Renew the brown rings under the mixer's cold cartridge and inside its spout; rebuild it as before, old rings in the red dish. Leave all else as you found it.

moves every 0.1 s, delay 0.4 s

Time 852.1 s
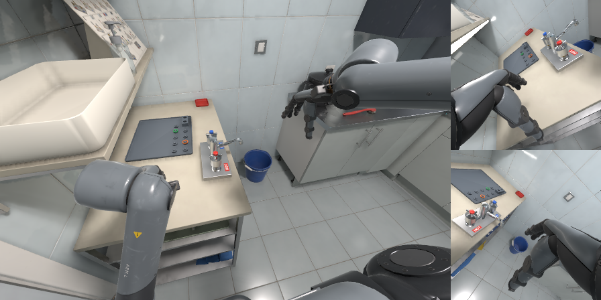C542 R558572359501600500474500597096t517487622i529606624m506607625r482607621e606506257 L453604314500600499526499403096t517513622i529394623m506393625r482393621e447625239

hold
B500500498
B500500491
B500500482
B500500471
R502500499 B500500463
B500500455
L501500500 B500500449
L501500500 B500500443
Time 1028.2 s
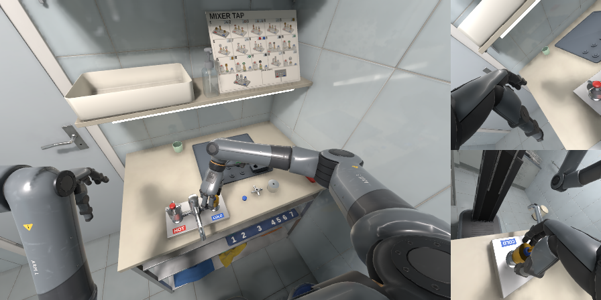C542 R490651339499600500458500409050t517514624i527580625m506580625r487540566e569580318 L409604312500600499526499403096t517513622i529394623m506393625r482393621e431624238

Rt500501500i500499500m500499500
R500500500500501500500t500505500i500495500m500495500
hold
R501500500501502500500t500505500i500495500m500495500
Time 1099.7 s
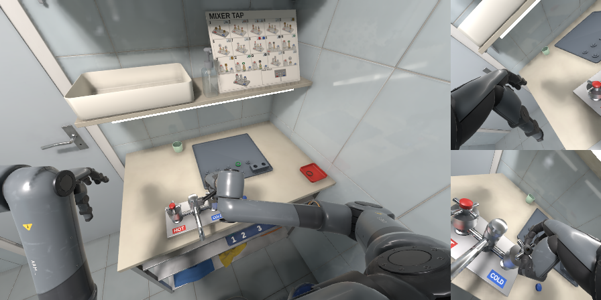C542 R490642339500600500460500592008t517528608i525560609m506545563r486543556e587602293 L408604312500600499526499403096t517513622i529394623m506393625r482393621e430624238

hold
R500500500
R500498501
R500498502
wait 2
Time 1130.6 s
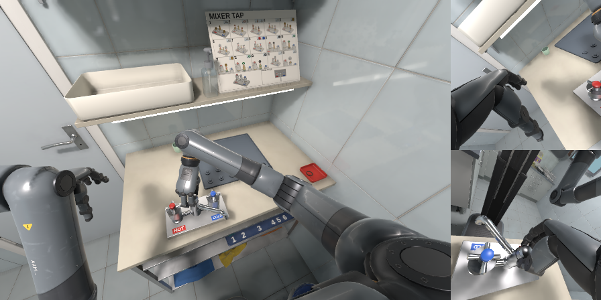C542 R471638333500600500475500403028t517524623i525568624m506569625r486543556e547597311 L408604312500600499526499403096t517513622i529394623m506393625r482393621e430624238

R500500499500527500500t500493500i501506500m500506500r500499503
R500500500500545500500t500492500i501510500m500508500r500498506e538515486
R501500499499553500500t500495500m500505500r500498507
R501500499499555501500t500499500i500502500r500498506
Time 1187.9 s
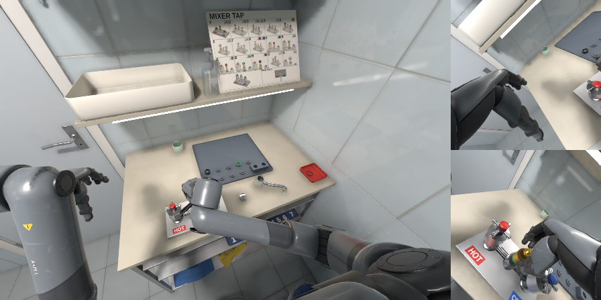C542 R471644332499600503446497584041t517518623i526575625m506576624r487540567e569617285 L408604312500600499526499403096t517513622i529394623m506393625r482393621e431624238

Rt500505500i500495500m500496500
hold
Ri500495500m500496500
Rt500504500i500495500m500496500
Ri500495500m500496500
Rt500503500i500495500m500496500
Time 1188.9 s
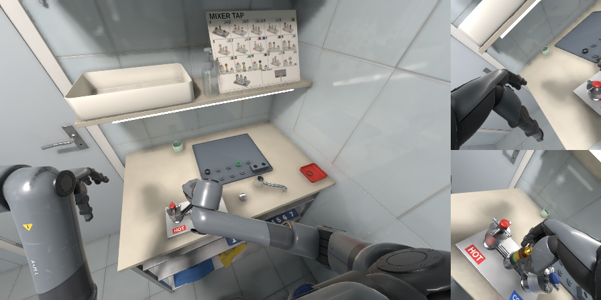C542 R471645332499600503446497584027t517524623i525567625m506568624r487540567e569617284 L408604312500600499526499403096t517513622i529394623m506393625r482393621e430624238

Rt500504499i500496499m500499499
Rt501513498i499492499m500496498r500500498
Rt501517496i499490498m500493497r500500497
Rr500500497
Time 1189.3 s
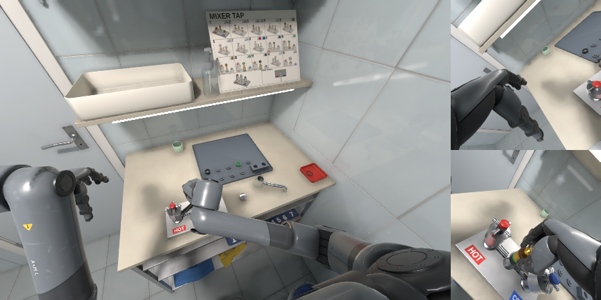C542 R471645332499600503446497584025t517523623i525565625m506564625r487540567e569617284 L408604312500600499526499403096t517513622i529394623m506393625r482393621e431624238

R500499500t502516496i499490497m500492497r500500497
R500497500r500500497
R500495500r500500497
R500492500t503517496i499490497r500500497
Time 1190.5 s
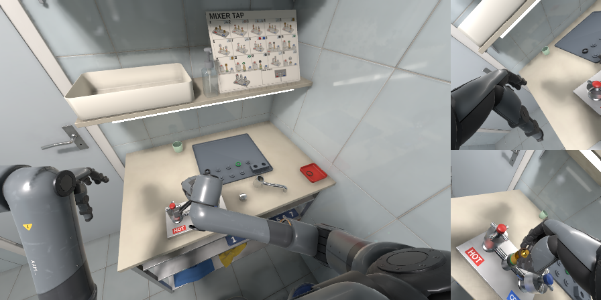C542 R471638332498600502446497584021t517526623i525563625m506563624r487541558e568616286 L408604312500600499526499403096t517513622i529394623m506393625r482393621e431624238

R533495512500501500500t502516496i499491497m500494498
R542495516
R548496517500502500500
R551496518500503500500t502518495i499489497m500492497
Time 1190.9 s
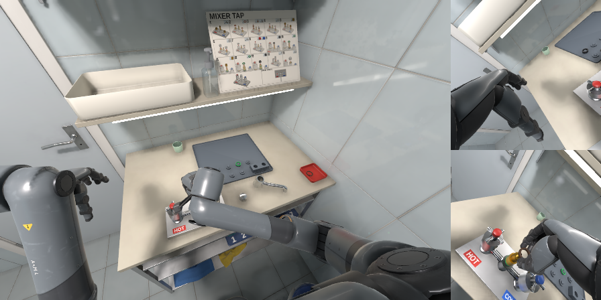C542 R474633333498600502446497584020t517526623i525562625m506563624r487542557e571615287 L408604312500600499526499403096t517513622i529394623m506393625r482393621e431624238

R551496519500504500500t502521494i499488496m500491496
R550496519500504499500t502523493i499486495m500490496
R550496519500504499500e531483485
R551497519500504500500e530482483
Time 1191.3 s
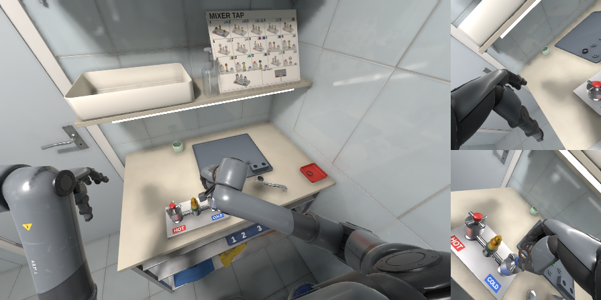C542 R493631340498600502448497585021t517526623i525563625m506563624r486543556e586611282 L408604312500600499526499403096t517513622i529394623m506393625r482393621e430624238

R551498519500504500500
R551498519500504499500
R551499519500504499500
R551500519500504500500
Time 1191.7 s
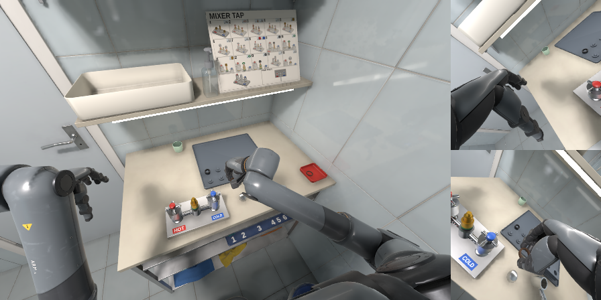C542 R515629349499600502453497588020t516526623i525562625m506563624r486543556e600604274 L408604312500600499526499403096t517513622i529394623m506393625r482393621e431624238

R551500519500504500500
R551500519501504500500
R551502519501504500500
R550504519500504499500
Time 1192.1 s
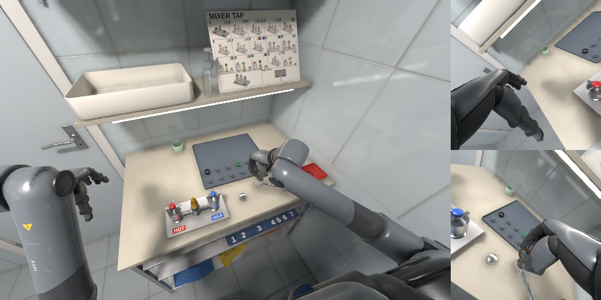C542 R538629357499600502458497591020t516526623i525562625m506563624r486543556e609597267 L408604312500600499526499403096t517513622i529394623m506393625r482393621e430624238

R549508519500504499500
R548514519500504500500
R547520518500504500500
R546523517500504500500t504523493
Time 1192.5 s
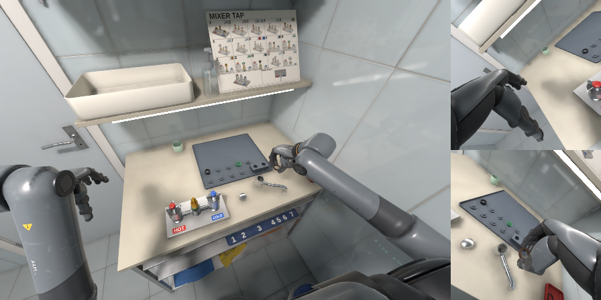C542 R560629365499600503463497593020t516526623i525562625m506563624r486543556e613593263 L408604312500600499526499403096t517513622i529394623m506393625r482393621e430624238

R546525517500504500500
R545525517500504500500
R544525517501503500500
R544525517501503499500
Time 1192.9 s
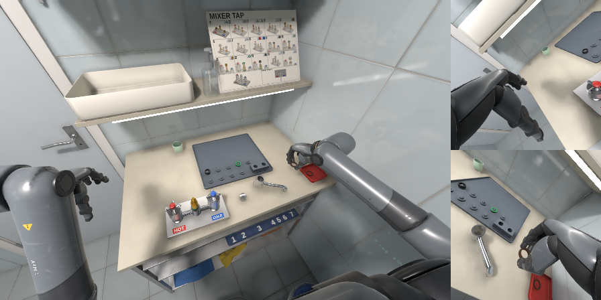C542 R582636373499600502469497595020t516526623i525562625m506563624r486543556e614591263 L408604312500600499526499403096t517513622i529394623m506393625r482393621e430624238

R543524516500503499500
R540522515
R533520513501502500500
R526517510
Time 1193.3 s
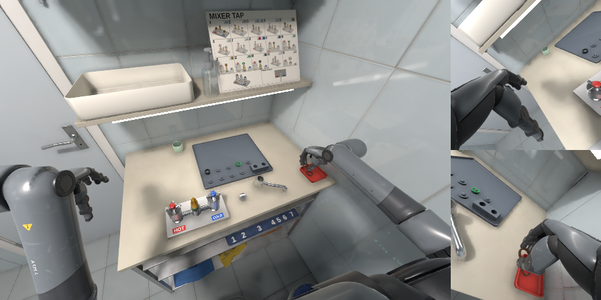C542 R602647380499600503473497596020t517526623i525562625m506563624r486543556e612592268 L408604312500600499526499403096t517513622i529394623m506393625r482393621e430624238

R517513506
R507506502500500499500
Rt502520494i499488496m500493497
Rt502516496i499490497m500495499
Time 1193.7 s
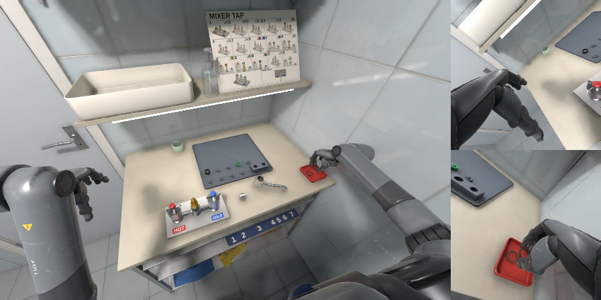C542 R618657386498600503477497597020t517526623i525562625m506563624r486543556e608593277 L408604312500600499526499403096t517513622i529394623m506393625r482393621e430624238

hold
R500502501m500495498
R499508503
R499512503
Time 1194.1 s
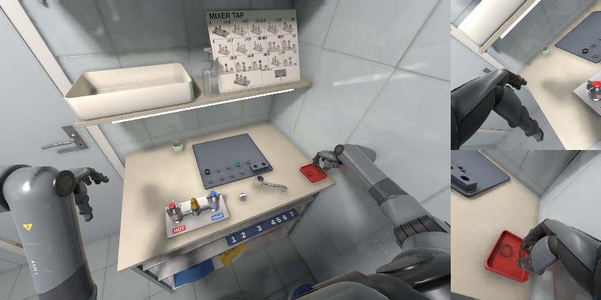C542 R621659387499600503477497597020t517526623i525562625m506563624r486543556e607593279 L408604312500600499526499403096t517513622i529394623m506393625r482393621e430624238

R500512501
R500510500
R500508499
R500505500
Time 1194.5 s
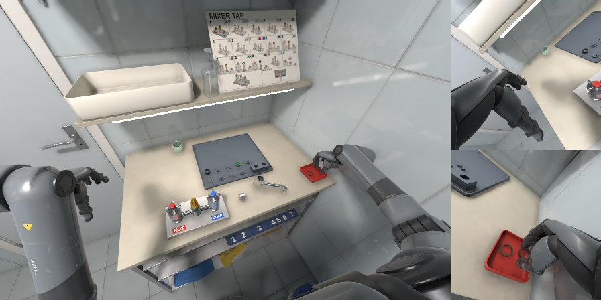C542 R621662388499600503477497597021t517526623i525563625m506563625r486543556e605594281 L408604312500600499526499403096t517513622i529394623m506393625r482393621e430624238

R500503500
R500502500
hold
hold
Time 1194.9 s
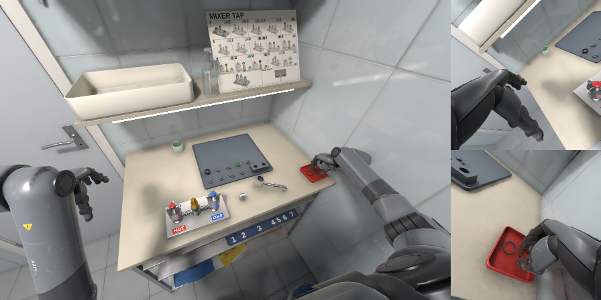C542 R621666388499600503477497597021t517526623i525563625m506563625r486543556e604595282 L408604312500600499526499403096t517513622i529394623m506393625r482393621e430624238

R500501500
Rt501512497i499492497m500496498
Rt500504499i500497499m500499499
Rt500499500i500501500m500501500
Rt500499500i500501500m500501500
Rt500498500i500501500m500502500
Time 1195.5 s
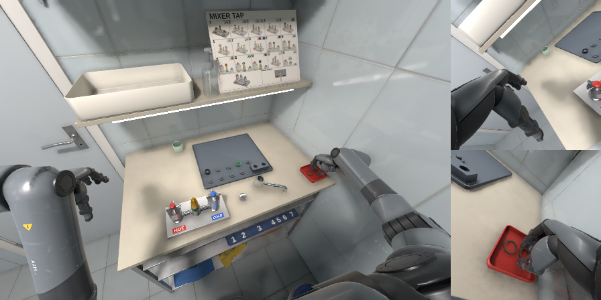C542 R621666388499600503477497597021t517526623i525563625m506563624r486543556e604595282 L408604312500600499526499403096t517513622i529394623m506393625r482393621e430624238

Rt500497500i500502500m500502500
Rt500494500i501507500m500507500r500499502
Rt500492500i501509499m500508500r500499505
Rt500492500i501506499m500506500r500498506
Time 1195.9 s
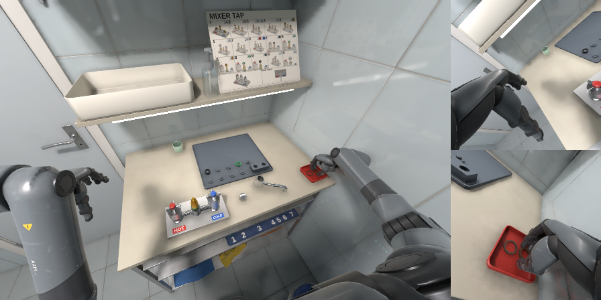C542 R621666388499600503477497597024t517524623i525565625m506565625r486543556e604595282 L408604312500600499526499403096t517513622i529394623m506393625r482393621e431624238

Rt500493500i500503500r500498506
R500499500r500499505
R500491500t500497501r500500504
R499482500t500500501i500499500
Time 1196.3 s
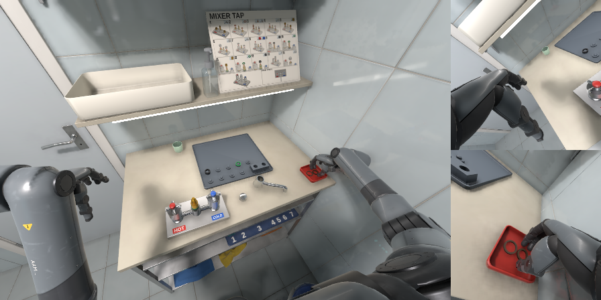C542 R621666388499600503477497597037t517519623i526573624m506573625r487541560e604595282 L408604312500600499526499403096t517513622i529394623m506393625r482393621e431624238

R491480501t500505500
R481483501t500506500
R468486504500502500500
R457490506499504500500
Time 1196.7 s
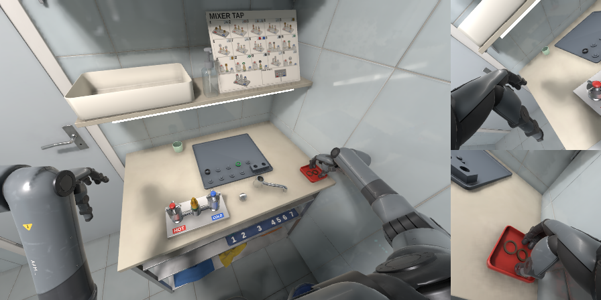C542 R621664388499600503477497597044t517514624i526574625m506574625r487540566e605594280 L408604312500600499526499403096t517513622i529394623m506393625r482393621e430624238

R449491507500505500500
R446492507500505500500
R446493507500506500500
R446494507500506500500
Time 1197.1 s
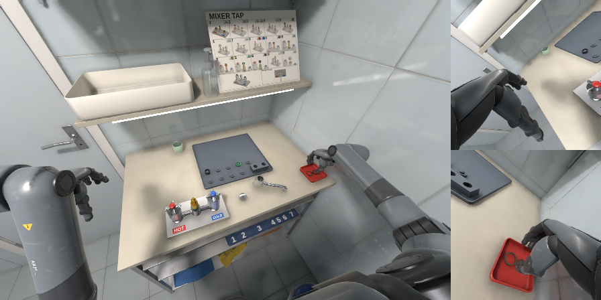C542 R611657389499600503479497598038t517519624i526573625m506574625r487540566e606595278 L408604312500600499526499403096t517513622i529394623m506393625r482393621e430624238

R446496507500506501500
R446498508500506501500
R446500508500506500500
R446501507500506500500
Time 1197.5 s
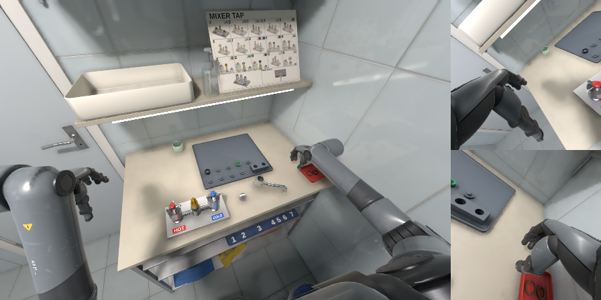C542 R587654393500600503487497599037t517520624i526573625m506574625r487540566e600601280 L408604312500600499526499403096t517513622i529394623m506393625r482393621e430624238

R446502507500506500500
R446504507500506500500
R446506507500506500500
R447506507500506500500
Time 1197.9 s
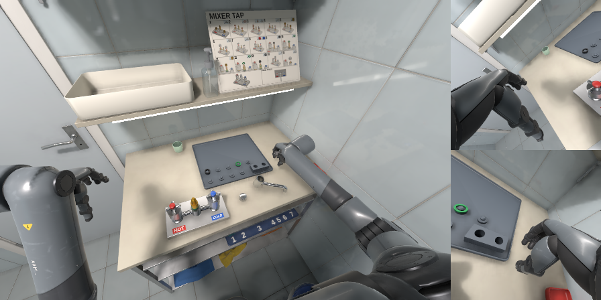C542 R564653396500600503496497600037t517520624i526573625m506574625r487540566e589607285 L408604312500600499526499403096t517513622i529394623m506393625r482393621e430624238

R450506507500505500500
R456506506500504500500e470498514
R465507504e477497511
R474508503500501500500
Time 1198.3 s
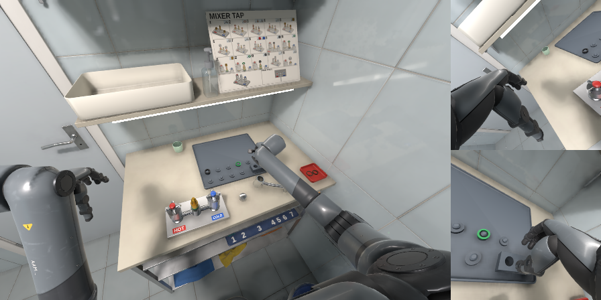C542 R540655399500600502506498600037t517520624i526573625m506574625r487540566e573611292 L408604312500600499526499403096t517513622i529394623m506393625r482393621e430624238

R485505502
hold
hold
R501501499
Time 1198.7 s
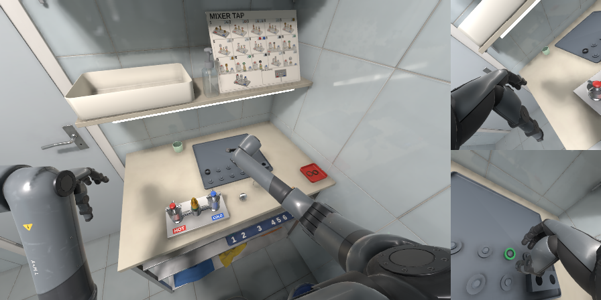C542 R522659402500600502511498599037t517520624i526573625m506574625r487540566e562610298 L408604312500600499526499403096t517513622i529394623m506393625r482393621e431624238

hold
hold
hold
R501501500
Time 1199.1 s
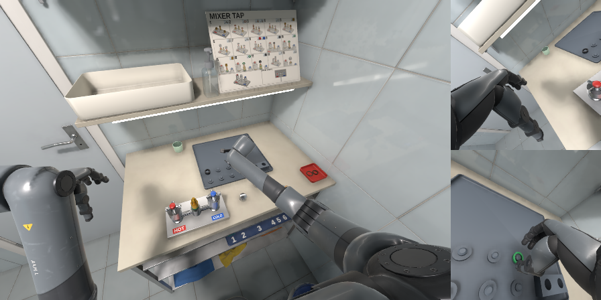C542 R520659402500600502511498599037t517520624i526573625m506574625r487540566e560610298 L408604312500600499526499403096t517513622i529394623m506393625r482393621e431624238

hold
hold
hold
R500504500t500498500i500503500m500502500
R500510500
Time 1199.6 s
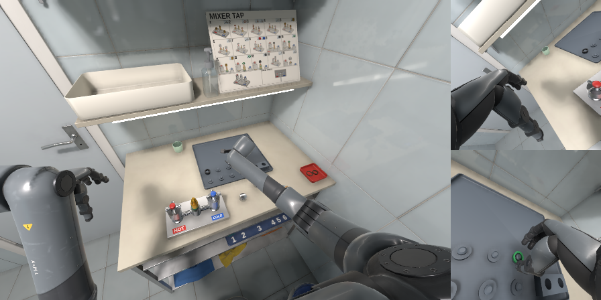C542 R520660402500600502511498599037t517520624i526573625m506574625r487540566e560610298 L408604312500600499526499403096t517513622i529394623m506393625r482393621e430624238

R500512500t500498500i500502500
R500511500
R500509500
R500507500
R500505500
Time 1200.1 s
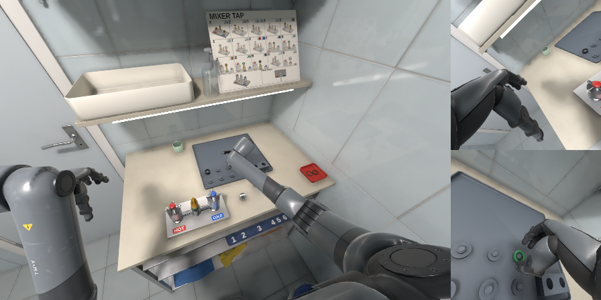C542 R520663402500600502511498599041t517518624i526576625m506576625r487540566e560610298 L408604312500600499526499403096t517513622i529394623m506393625r482393621e431624238

R500504500
hold
hold
Rt500503500i500497500m500497500
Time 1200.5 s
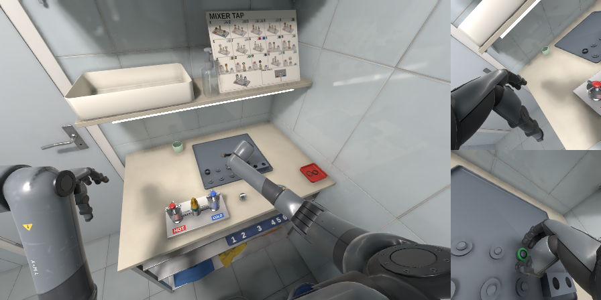C542 R520666402500600502511498599041t517518624i526576625m506576625r487540566e559610297 L408604312500600499526499403096t517513622i529394623m506393625r482393621e431624238

Rt500506500i500495500m500495500
Ri500495500m500495500
R500501500t500505500i500495500m500495500
Rt500505500i500495500m500495500
Rt500505500i500495500m500495500
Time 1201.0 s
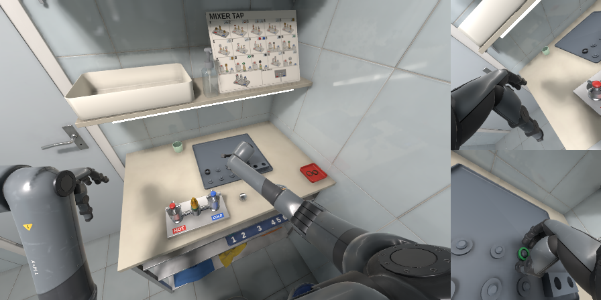C542 R520667402500600502511498599039t517518624i526574625m506574625r487540566e559610298 L408604312500600499526499403096t517513622i529394623m506393625r482393621e431624238

Rt500505500i500495500m500495500
Rt500505500i499495500m500495500
Rt501504499i500498499m500498499
Rt501514496i500494498m500495497r500500498
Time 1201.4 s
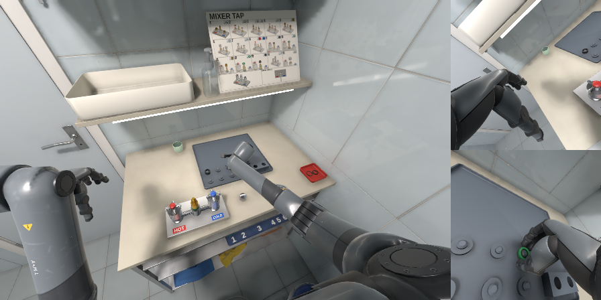C542 R520667402500600502511498599027t517524624i525568625m506568625r487540566e559610298 L408604312500600499526499403096t517513622i529394623m506393625r482393621e431624238

Rt502522493i499491497m500491496r500500497
Rt502524492i499489497m500490496
Ri499488497m500489496r500500497
R500498500i499487496r500500497
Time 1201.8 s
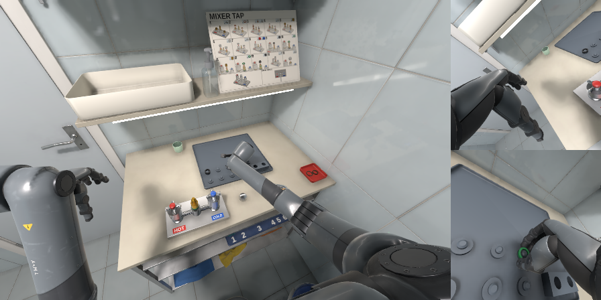C542 R520667402500600502511498599023t517525624i525565625m506565625r487540566e559610298 L408604312500600499526499403096t517513622i529394623m506393625r482393621e431624238

R500495500r500500497
R500493500r500500497
R500490499
R498485495r500501497
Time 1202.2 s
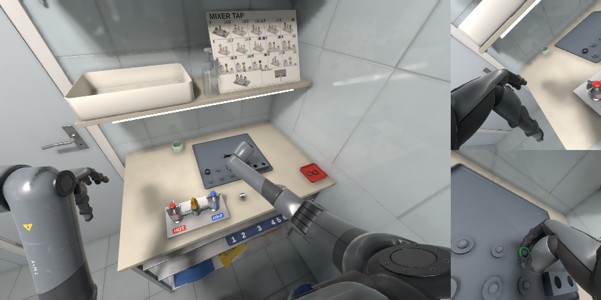C542 R520667402500600502511498599020t517528623i525566625m506565624r487540563e559610297 L408604312500600499526499403096t517513622i529394623m506393625r482393621e431624238

R494479491500499500500
R488473483500496500500
R484468476500494500500r500501499
R481466472500491500500e513504492
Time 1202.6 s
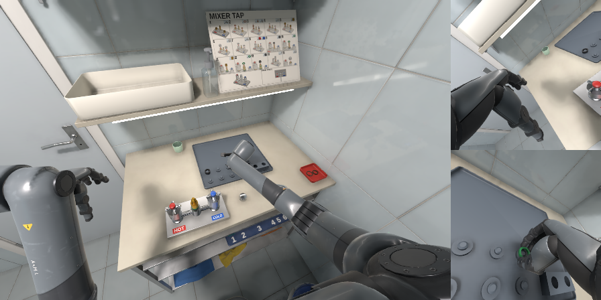C542 R520663402500600502511498599020t516528623i525565625m506565624r487540559e560610297 L408604312500600499526499403096t517513622i529394623m506393625r482393621e431624238

R480464470500488500500
R479464468500487500500
R478467467499488500500
R475473464499488499500
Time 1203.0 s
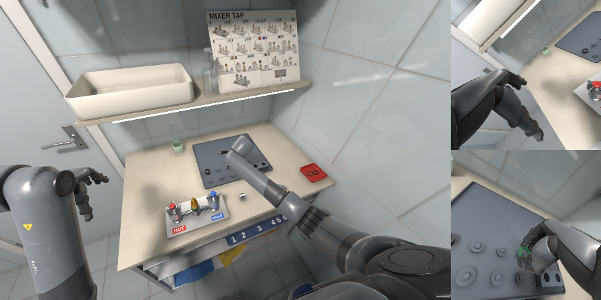C542 R514651394500600503504497600020t516528623i525565625m506565624r487542557e564612293 L408604312500600499526499403096t517513622i529394623m506393625r482393621e431624238

R472481461499487499500
R471489459500487500500
R470495457500487500500
R470499456499487500500
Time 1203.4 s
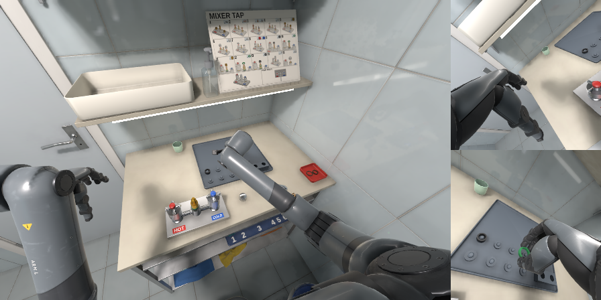C542 R504636380499600503486497599020t516528623i525565625m506565624r487542557e567614291 L408603312500600499526499403096t517513622i529394623m506393625r482393621e430624238

R470500457499488500500e499504492
R471501458500488500500
R471501458500488500500
R473502461499490500500
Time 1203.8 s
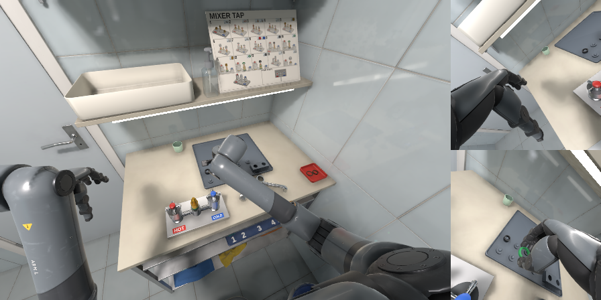C542 R491632362499600503467497594020t516528623i525565625m506565624r487542557e567617286 L408604312500600499526499403096t517513622i529394623m506393625r482393621e430624238

R477504466499492500500
R481508473
R486509480500498501500
R492506489
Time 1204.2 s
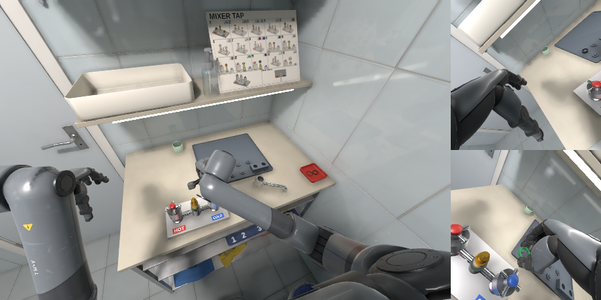C542 R478632343499600503451497587020t516528623i525565625m506565624r487542557e565619283 L408604312500600499526499403096t517513622i529394623m506393625r482393621e430624238

hold
hold
hold
hold
